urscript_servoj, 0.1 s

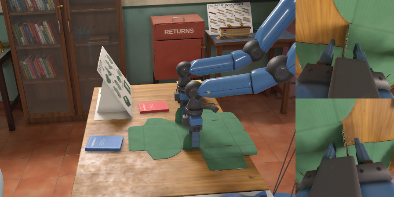R joints 0 28 56 0 -84 0, 594 -219 44, 0 0 -100, -1 -100 0, 50. L joints -21 37 41 0 -77 21, 593 21 44, 0 0 -100, 0 -100 0, 50. Torso joints 757. Base. Camera 830 1241 788, -4 -91 -41, -100 6 -4
servoj([0.0077, 0.4893, 0.9771, 0.0016, -1.4709, -0.0026]) # right
rq_move(120) # right
servoj([-0.3625, 0.6433, 0.7084, 0.0011, -1.3525, 0.3613]) # left
rq_move(120) # left
set_torso([0.757])
set_base([0.000, 0.000, 0.0000])

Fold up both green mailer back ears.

servoj([0.0077, 0.4900, 0.9750, 0.0016, -1.4697, -0.0026]) # right
rq_move(229) # right
servoj([-0.3624, 0.6445, 0.7053, 0.0011, -1.3507, 0.3612]) # left
rq_move(228) # left
